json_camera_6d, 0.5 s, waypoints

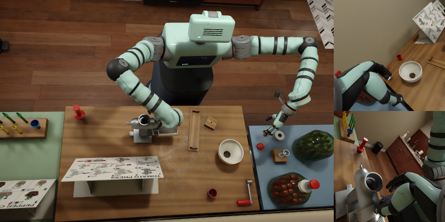R -63 25 1262, -12 38 92, -55 -79 26, 46, tips 15 5 105, 18 64 105, 4 64 106. L 482 71 1282, -35 29 89, 29 -87 40, 52, tips 13 -7 104, 17 -72 105, 4 -71 105. Base. Camera 2173, 12 -38 -92
{"right": {"position": [-0.063, 0.025, 1.262], "rotation": [-0.826, 0.476, -0.300, -0.551, -0.793, 0.259], "gripper": 0.046, "thumb": [0.015, 0.005, 0.105], "index": [0.018, 0.064, 0.105], "middle": [0.004, 0.064, 0.106]}, "left": {"position": [0.482, 0.071, 1.282], "rotation": [-0.892, -0.394, -0.221, 0.286, -0.871, 0.399], "gripper": 0.052, "thumb": [0.013, -0.007, 0.104], "index": [0.017, -0.072, 0.105], "middle": [0.004, -0.071, 0.105]}, "base": [0.000, 0.000, 0.000]}

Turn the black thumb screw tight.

{"right": {"position": [-0.065, 0.006, 1.269], "rotation": [-0.826, 0.475, -0.303, -0.551, -0.794, 0.258], "gripper": 0.035, "thumb": [0.016, 0.017, 0.105], "index": [0.018, 0.064, 0.105], "middle": [0.004, 0.064, 0.106]}, "left": {"position": [0.482, 0.070, 1.282], "rotation": [-0.892, -0.394, -0.222, 0.285, -0.871, 0.400], "gripper": 0.052, "thumb": [0.013, -0.007, 0.104], "index": [0.017, -0.071, 0.105], "middle": [0.004, -0.071, 0.105]}, "base": [0.000, 0.000, 0.000]}
